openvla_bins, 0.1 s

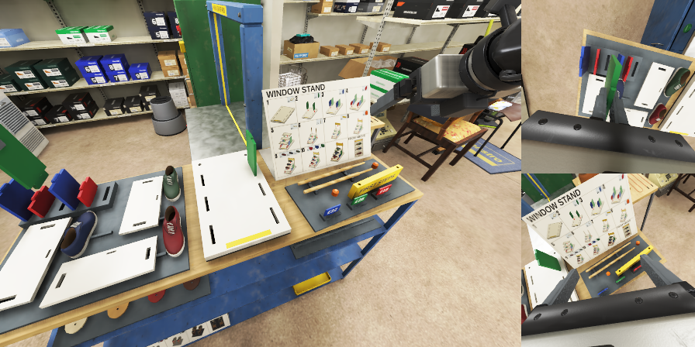R 282 -124 356, 0 5 100, 100 0 0, 110. L -579 -63 398, 0 72 69, 94 -23 24, 7. Base. Camera 1338, 0 -72 -69

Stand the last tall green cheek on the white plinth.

128 128 128 128 128 128 255 135 120 121 128 128 128 1 128 128 128
